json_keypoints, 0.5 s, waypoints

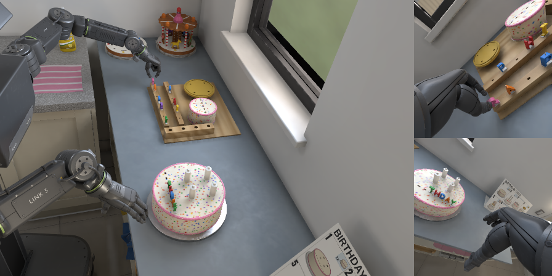R 462 -259 1133, 0 0 -100, 100 0 0, 81, tips 13 -10 103, 18 89 104, 3 90 105, -11 90 102, -24 88 86. L 460 637 963, 0 0 -100, -96 -28 0, 7, tips 13 -25 104, 13 -53 105, 5 -37 62, -8 -34 55, -18 -33 50. Base. Camera 564 -818 1909, 10 74 -67, 99 -2 12
{"right": {"points": [461.6, -258.8, 1252.7, 411.4, -258.7, 1132.7, 512.0, -258.8, 1132.8], "thumb": [12.6, -10.4, 103.3], "index": [17.7, 89.0, 104.3], "middle": [3.3, 89.6, 105.3], "ring": [-10.5, 89.9, 102.2], "little": [-23.7, 87.9, 85.8]}, "left": {"points": [459.5, 637.1, 1082.8, 446.6, 633.2, 962.8, 472.9, 640.8, 962.8], "thumb": [12.7, -24.9, 104.1], "index": [12.8, -53.0, 105.1], "middle": [5.2, -36.7, 62.4], "ring": [-7.9, -33.5, 55.2], "little": [-18.3, -32.7, 50.0]}, "base": [0.0, 0.0, 0.000]}

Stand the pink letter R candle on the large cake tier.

{"right": {"points": [461.9, -258.6, 1252.7, 411.5, -258.4, 1132.7, 512.1, -258.5, 1132.7]}, "left": {"points": [459.7, 637.3, 1054.9, 450.0, 634.3, 934.9, 469.2, 639.9, 934.9], "thumb": [12.7, -31.3, 104.1], "index": [13.6, -45.6, 105.3], "middle": [4.7, -36.2, 61.9], "ring": [-8.9, -33.5, 55.2], "little": [-17.3, -32.7, 50.0]}, "base": [0.2, -0.2, 0.000]}
